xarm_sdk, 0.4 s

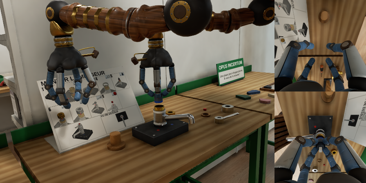R 494 56 182, 0 0 -100, 64 -77 0, 29, tips 0 -24 178, 25 0 178, 0 25 178, -24 0 179. L 589 387 218, 0 0 -100, -77 -64 0, 65, tips 0 43 179, 43 0 178, 0 -42 179, -43 0 179. Base. Camera -145 758 427, 71 -66 -24, -69 -72 -7
right.set_servo_cartesian([494.0, 55.9, 182.2, 180.0, 0.0, 39.7])
right.set_gripper_position(125)
right.move_thumb(0.0, -23.6, 178.3)
right.move_index(24.8, -0.3, 178.1)
right.move_middle(0.1, 24.8, 178.2)
right.move_ring(-23.6, -0.2, 178.6)
left.set_servo_cartesian([589.4, 387.3, 218.5, 179.7, 0.1, -50.3])
left.set_gripper_position(284)
left.move_thumb(0.0, 42.6, 179.2)
left.move_index(42.9, 0.4, 178.5)
left.move_middle(0.1, -42.4, 178.9)
left.move_ring(-43.1, 0.2, 178.8)
base.move(0.0, 0.0, 0.0)

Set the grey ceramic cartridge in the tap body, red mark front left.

right.set_servo_cartesian([493.9, 55.3, 172.3, 180.0, 0.2, 41.1])
right.set_gripper_position(60)
right.move_thumb(0.0, -13.5, 173.2)
right.move_index(10.6, -0.3, 171.0)
right.move_middle(0.0, 10.5, 171.1)
right.move_ring(-8.4, -0.2, 170.5)
left.set_servo_cartesian([588.9, 387.2, 218.7, 179.8, 0.1, -50.3])
left.set_gripper_position(283)
left.move_index(43.0, 0.4, 178.4)
left.move_middle(0.2, -42.6, 178.9)
left.move_ring(-43.2, -0.3, 178.9)
